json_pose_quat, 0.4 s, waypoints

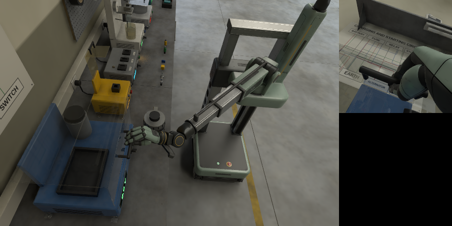R 603 -714 1159, 32 -92 -20, -1 -22 98, 0, tips 16 42 123, 22 51 126, 5 44 122, -12 47 121. Camera 1063 -580 1922, -64 4 -77, -4 100 8
{"arm": {"position": [0.603, -0.714, 1.159], "rotation": [0.617, 0.770, 0.100, 0.130], "gripper": 0.000, "thumb": [0.016, 0.042, 0.123], "index": [0.022, 0.051, 0.126], "middle": [0.005, 0.044, 0.122], "ring": [-0.012, 0.047, 0.121]}}

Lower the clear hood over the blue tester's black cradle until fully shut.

{"arm": {"position": [0.603, -0.709, 1.147], "rotation": [0.616, 0.771, 0.102, 0.127], "thumb": [0.021, 0.080, 0.099], "index": [0.018, 0.021, 0.109], "middle": [0.005, 0.038, 0.118]}}
